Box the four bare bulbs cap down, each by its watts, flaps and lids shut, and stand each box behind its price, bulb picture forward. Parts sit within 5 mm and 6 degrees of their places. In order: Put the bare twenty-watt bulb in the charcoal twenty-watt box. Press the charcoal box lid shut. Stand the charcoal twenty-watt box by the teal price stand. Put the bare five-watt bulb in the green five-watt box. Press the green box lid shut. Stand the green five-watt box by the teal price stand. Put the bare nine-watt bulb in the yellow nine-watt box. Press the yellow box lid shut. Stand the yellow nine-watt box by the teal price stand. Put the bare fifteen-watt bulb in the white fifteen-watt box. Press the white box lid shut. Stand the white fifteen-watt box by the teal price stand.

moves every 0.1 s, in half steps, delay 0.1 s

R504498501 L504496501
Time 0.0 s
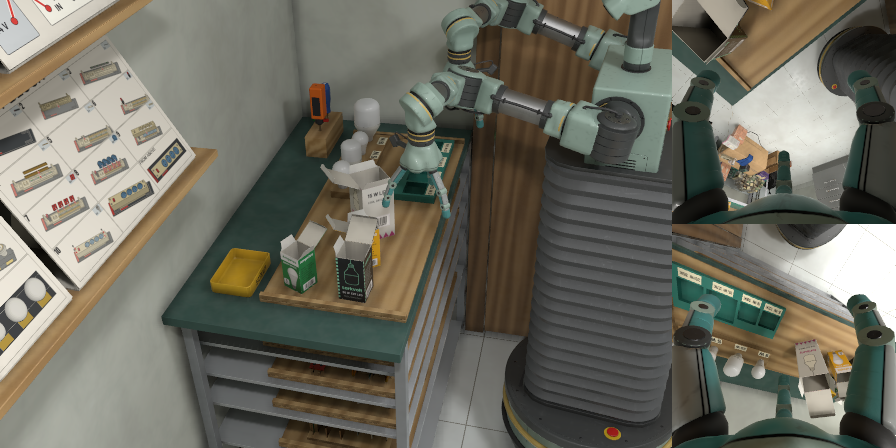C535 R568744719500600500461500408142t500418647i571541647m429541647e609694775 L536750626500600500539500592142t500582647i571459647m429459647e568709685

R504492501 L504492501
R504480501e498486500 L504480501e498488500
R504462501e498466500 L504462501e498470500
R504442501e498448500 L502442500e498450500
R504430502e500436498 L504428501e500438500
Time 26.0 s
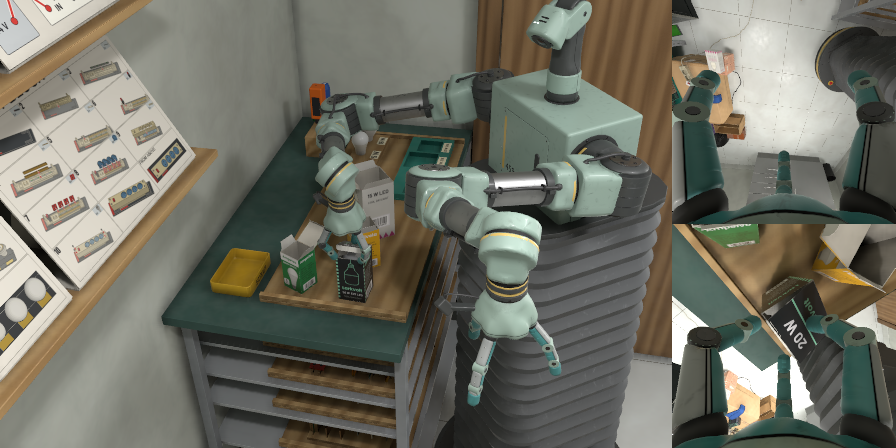C535 R493776614505599514598492519059t500462647i532519647m468519647e493718674 L553726467500600500463500593142t500582647i571459647m429459647e534686531

R500508500475502509500
R502510500485500506500i502501500
Rm499500500
Rm499500500
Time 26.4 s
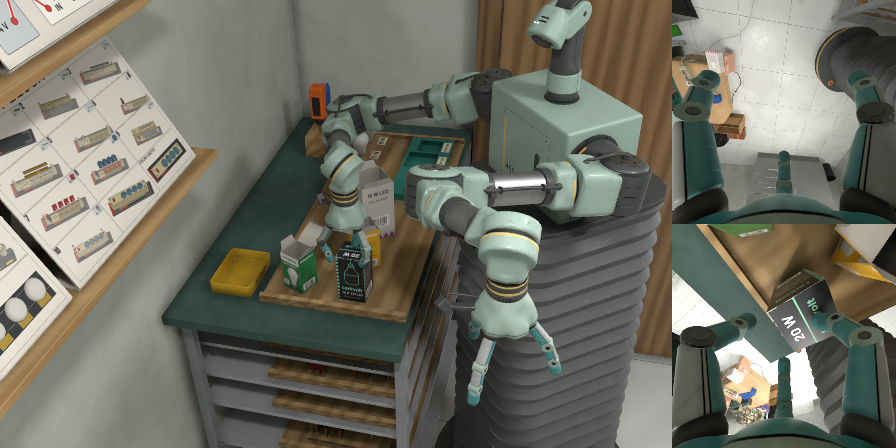C535 R492777613500600500598500519070t500457647i537522646m463522647e497723682 L553726467500600500463500593142t500582647i571459647m429459647e534686531

hold
Ri501500501
hold
R502504500498500500500
R504500502498504500500t500498500i502501501m498501500
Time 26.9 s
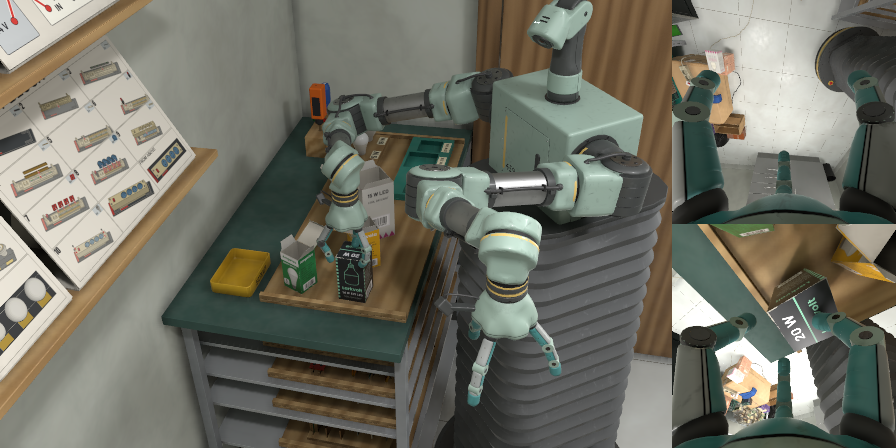C535 R492778613500600500598500519071t500457647i538522646m463522647e497723683 L553726467500600500463500593142t500582647i571459647m429459647e534686531

R505488507498512500500
R508484515498526500500t500496500i506503501m496502500
R511486524498542500500
R512494530500552500500t500494500i505503500m495503500
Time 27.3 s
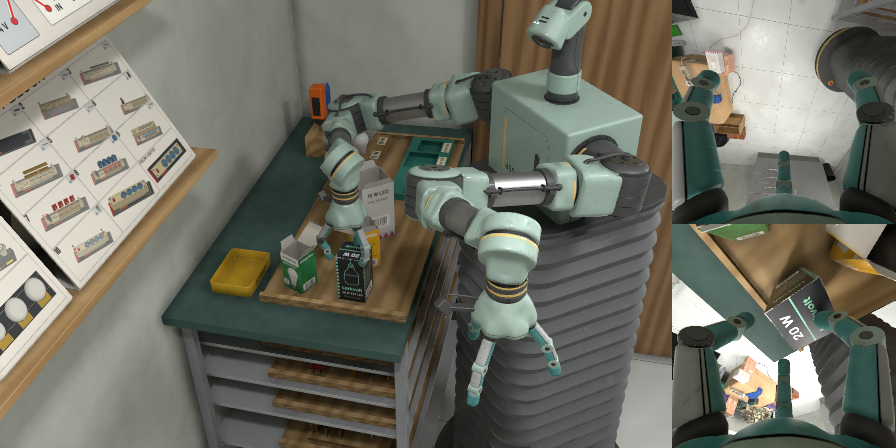C535 R493776614500600499599500511077t500454647i541524647m460523647e497723684 L553726467500600500463500593142t500582647i571459647m429459647e534686531

R512500532500558500500
R512502530500556500500t500495500i503502500m495503500
R511504528500552500500
R508502519500538500500t500498500 L502498500
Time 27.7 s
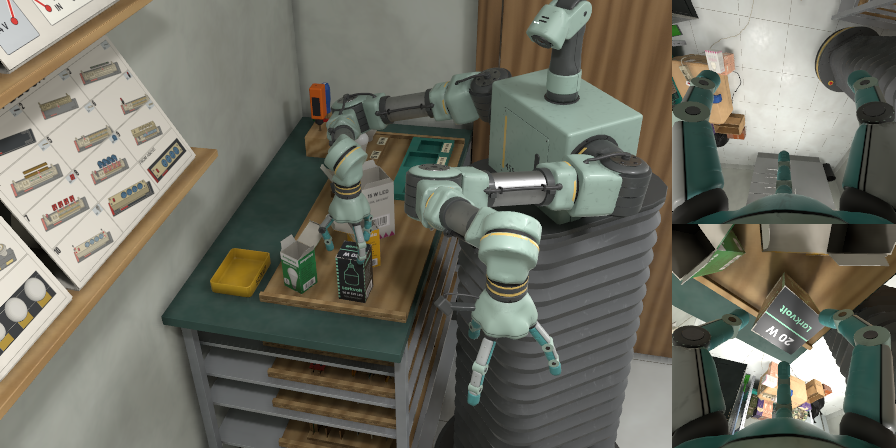C535 R494776619500600499598499480088t500448647i545526647m455526647e499725688 L553726467500600500463500593142t500582647i571459647m429459647e534686531

hold
R503500504500510500500
hold
R504498501
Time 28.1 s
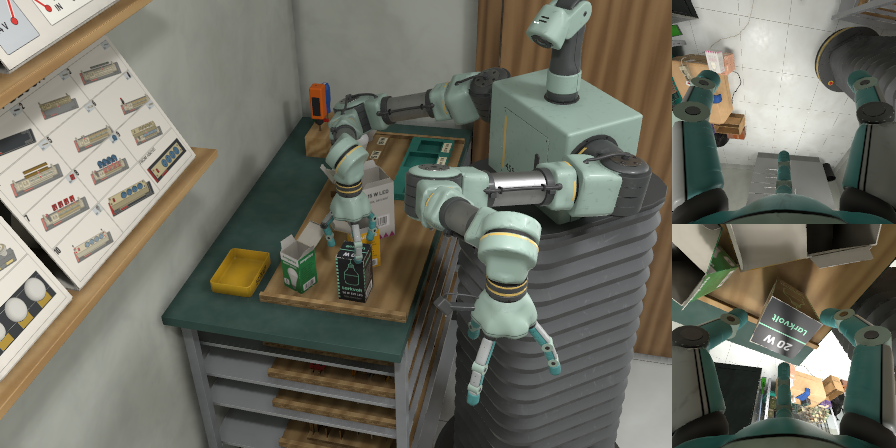C535 R495777621500600499595499468091t500447647i546527647m454527647e501727691 L553726467500600500463500593142t500582647i571459647m429459647e534686531

hold
R504500501
R504514501502500500500
R504530502
R504542501
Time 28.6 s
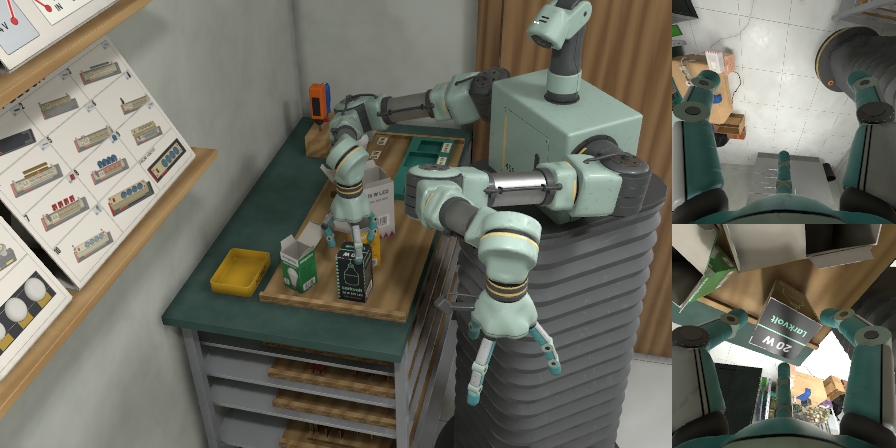C535 R495778621500600499595500467091t500447647i546527647m454527647e501727691 L553726467500600500463500593142t500582647i571459647m429459647e534686531

R504544501
R504532501
hold
R502504500
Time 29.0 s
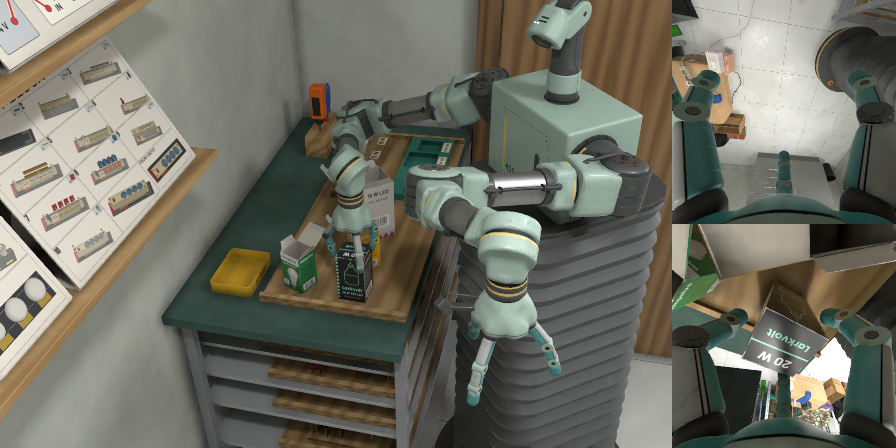C535 R495785621500600500595500467091t500447647i546527647m454527647e502731691 L553726467500600500463500593142t500582647i571459647m429459647e534686531

Rt500504500i497498500m504498500
Rt500505500
Rt500505500i496498500m504498500
Rt500505500i496498500m504497500
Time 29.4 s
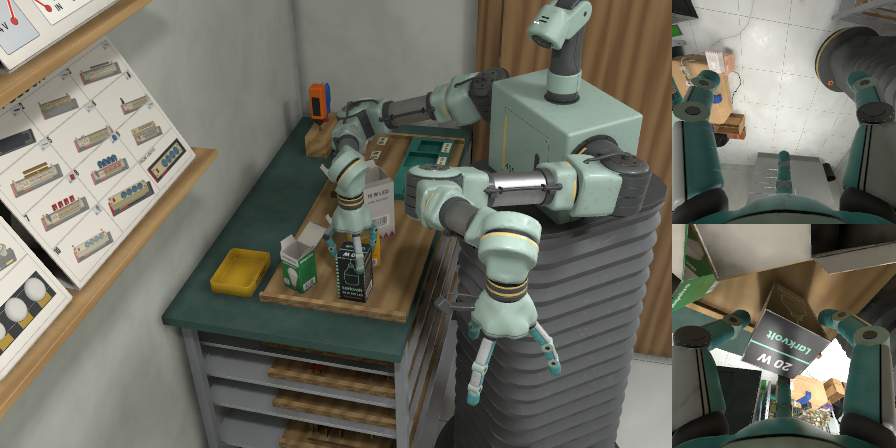C535 R495785621500600500595500467084t500450647i544525647m456525647e503731691 L553726467500600500463500593142t500582647i571459647m429459647e534686531

Rt500505500i496498500m504497500
Rt500505500i496497500m504497500
Rt500505500i500500499m500501500
Rt500505500m500501500
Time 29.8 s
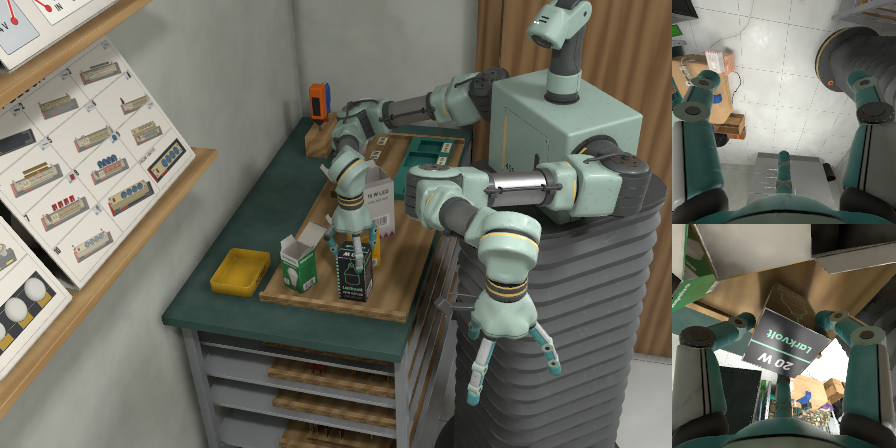C535 R495785621500600500595500467076t500456647i541523647m459523647e503731691 L553726467500600500463500593142t500582647i571459647m429459647e534686531

Rt500505500
Rt500501500i499500500m501500500
Rt500503499i494497500m506496499
Rt500506498i489494499m511493498
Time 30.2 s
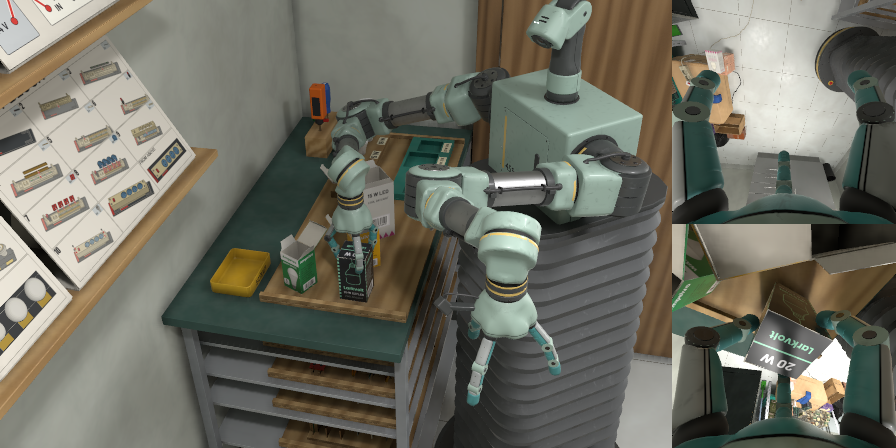C535 R495785621500600500595500467075t500460647i542524646m458524647e503731691 L553726467500600500463500593142t500582647i571459647m429459647e534686531

Rt500509498i487493498m513493498
hold
Ri489494498
hold
hold
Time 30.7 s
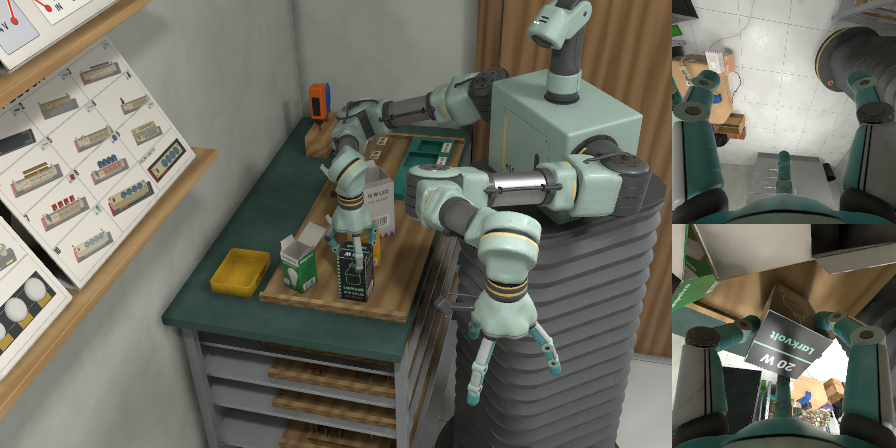C535 R495785621500600500595500467070t500462646i540522646m460522646e503731691 L553726467500600500463500593142t500582647i571459647m429459647e534686531

Ri489495498
hold
R500496500
hold
hold
R502496498
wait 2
R504468501i489496498
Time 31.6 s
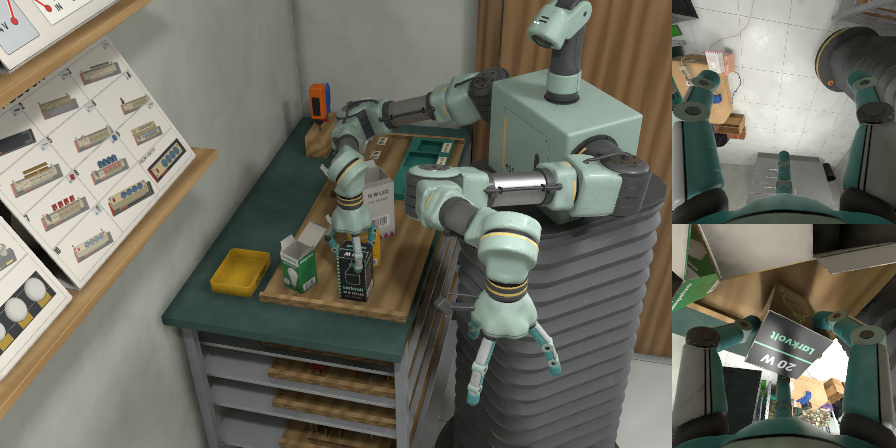C535 R495785621500600500595500467070t500462646i540522646m460522646e502731691 L553726467500600500463500593142t500582647i571459647m429459647e534686531

R504434501
R504392502
R505362505502498500500
R507346511502496500500
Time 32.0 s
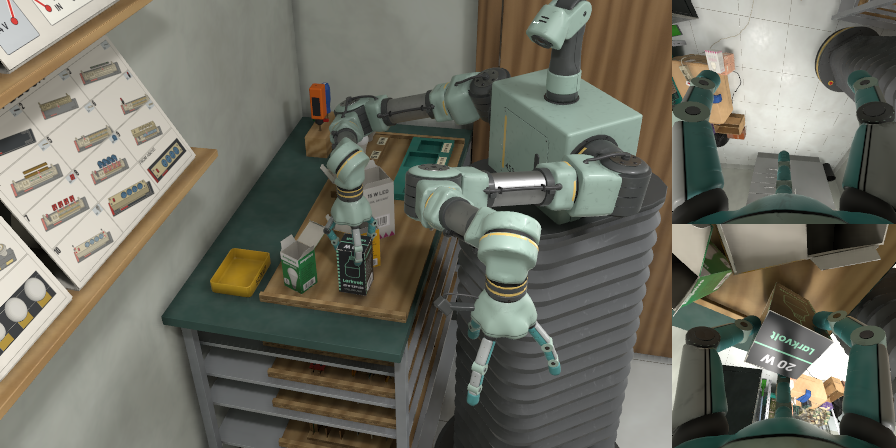C535 R495778621500600500595500467070t500462646i539522646m460522646e501727691 L553726467500600500463500593142t500582647i571459647m429459647e534686531

R510340515500494500500
R513342524500494500500
R516348532500490500500
R521356545500488500500i488497498m512495498
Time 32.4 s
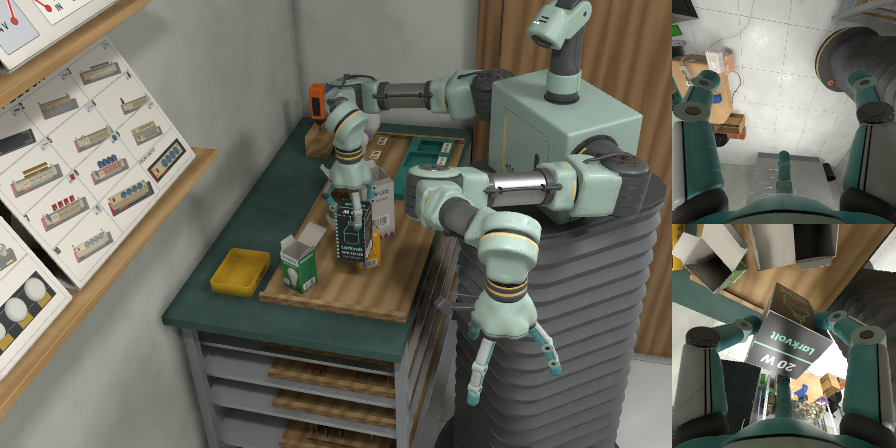C535 R496753623500600500595500470070t500462646i539522646m460522646e498712691 L553726467500600500463500593142t500582647i571459647m429459647e534686531

R523364555500486500500
R530378568500482500500
R534392581500478502500
R540414598500472502500
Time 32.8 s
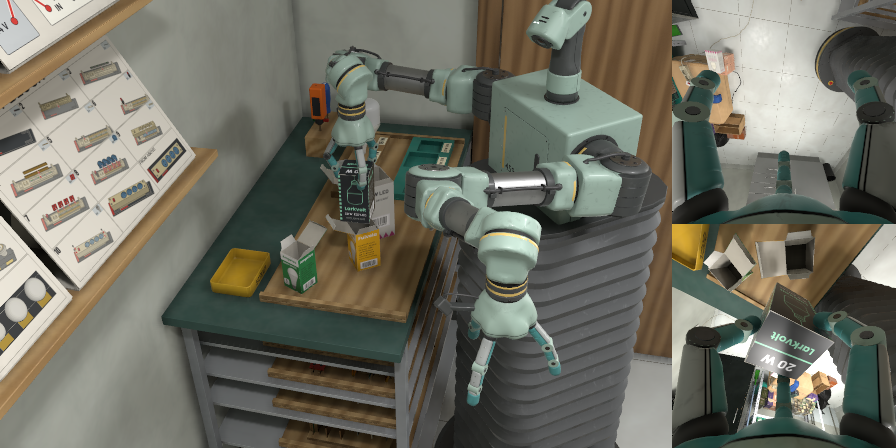C535 R499731631499600500597501477070t500463646i539522646m460522646e500696697 L553726467500600500463500593142t500582647i571459647m429459647e534686531

R546436611500470502500
R551462625500466502500
R554486634500464502500
R555510640502462502500
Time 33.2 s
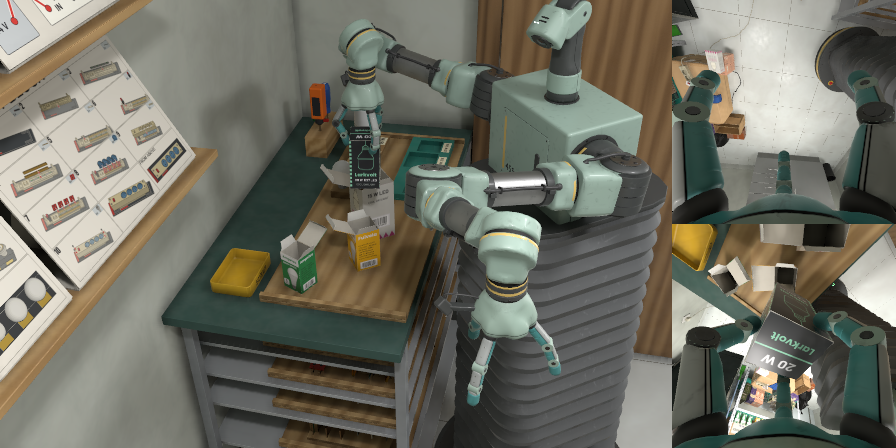C535 R505720648498600499600502492070t500463646i539523646m460522646e511689712 L553726467500600500463500593142t500582647i571459647m429459647e534686531

R557528642502460502500
R558542644501460504500
R558548644501460504500
R558552644501460504500
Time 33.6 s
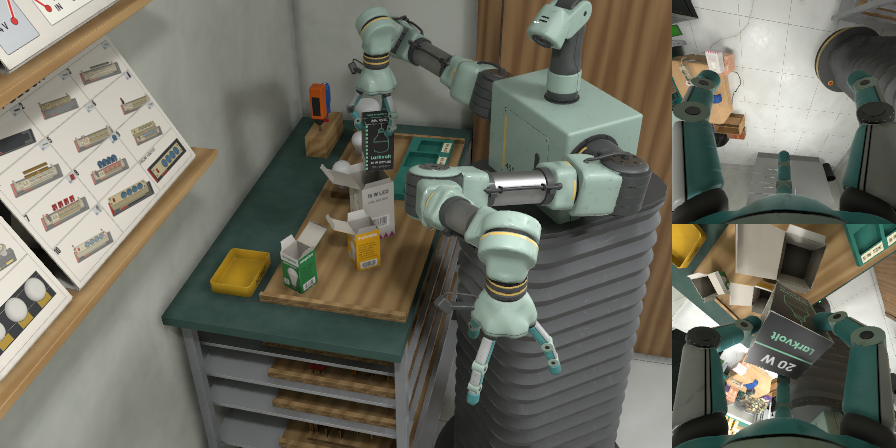C535 R513723671496600498599504514070t500463646i539523646m460522646e533694733 L553726467500600500463500593142t500582647i571459647m429459647e534686531

R558552644502458502500
R560552645502458502500
R560552647501458504500t500505498m513496498
R560550647503460504500e698518509
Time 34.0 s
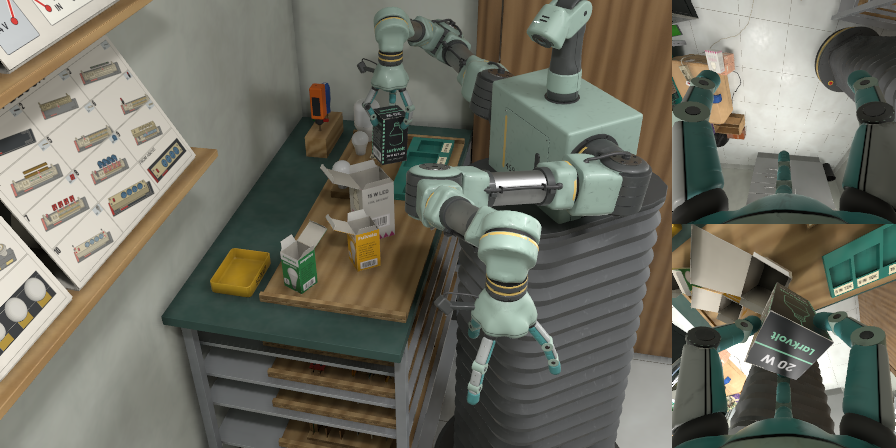C535 R522732694495600497593505536070t500463646i539523646m460522646e565703745 L553726467500600500463500593142t500582647i571459647m429459647e534686531

R558550646503460504500e678508492
R558552646503460504500e660508482
R558552646503458504500
R558552648503458506500
